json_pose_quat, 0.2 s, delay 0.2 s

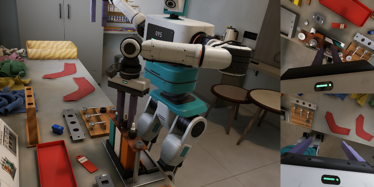R 330 -283 1194, 0 0 -100, 0 -100 0, 128. L 476 297 951, 0 0 -100, 46 -89 0, 30. Base. Camera 845 884 1362, -53 -75 -40, -84 54 10
{"right": {"position": [0.330, -0.283, 1.194], "rotation": [0.000, 1.000, 0.000, 0.000], "gripper": 0.128}, "left": {"position": [0.476, 0.297, 0.951], "rotation": [0.001, -0.972, -0.237, -0.001], "gripper": 0.030}, "base": [0.000, 0.000, 0.000]}

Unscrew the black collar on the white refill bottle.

{"left": {"position": [0.476, 0.296, 0.951], "rotation": [-0.001, -0.759, -0.652, 0.001], "gripper": 0.000}}
